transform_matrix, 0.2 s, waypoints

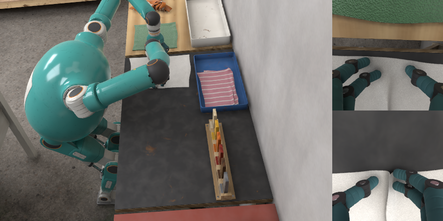R 376 68 15, -1 0 -100, -100 3 1, 23, tips 0 -24 143, 12 17 144, -12 15 144. L 380 290 17, 0 0 -100, 100 -2 0, 49, tips 0 39 146, 12 -37 146, -12 -18 146. Base. Camera 468 -1194 1201, -3 67 -74, 100 -4 -8
right matrix: -0.032 -0.999 -0.006 0.376 -0.999 0.032 -0.003 0.068 0.004 0.006 -1.000 0.015; gripper: 0.023; thumb: 0.000 -0.024 0.143; index: 0.012 0.017 0.144; middle: -0.012 0.015 0.144
left matrix: 0.018 1.000 -0.003 0.380 1.000 -0.018 -0.004 0.290 -0.004 -0.003 -1.000 0.017; gripper: 0.049; thumb: 0.000 0.039 0.146; index: 0.012 -0.037 0.146; middle: -0.012 -0.018 0.146
base: 0.000 0.000 0.000

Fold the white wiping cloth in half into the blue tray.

right matrix: -0.032 -0.999 0.000 0.376 -0.999 0.032 -0.001 0.069 0.001 0.000 -1.000 0.014; gripper: 0.000; thumb: 0.000 -0.011 0.140; index: 0.012 0.005 0.142; middle: -0.012 0.004 0.142
left matrix: 0.018 1.000 0.006 0.379 1.000 -0.018 -0.007 0.289 -0.007 0.006 -1.000 0.014; gripper: 0.046; thumb: 0.000 0.037 0.146; index: 0.012 -0.036 0.146; middle: -0.012 -0.013 0.146
base: 0.001 0.001 -0.001
